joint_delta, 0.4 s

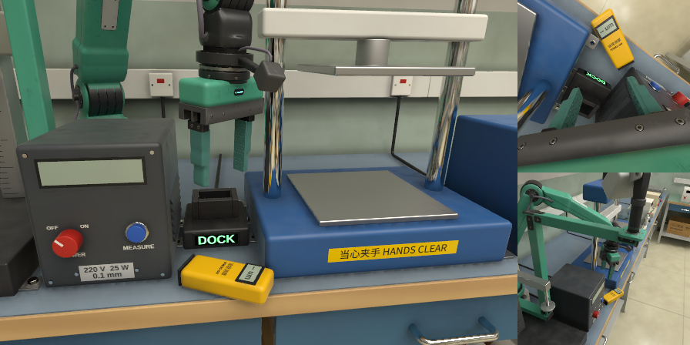R joints 56 23 96 64 -11, 255 -377 156, -4 6 -100, -70 -71 -1, 68. Camera 240 -832 299, 14 94 -31, 99 -14 1

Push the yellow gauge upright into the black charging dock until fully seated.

R518684287652362500
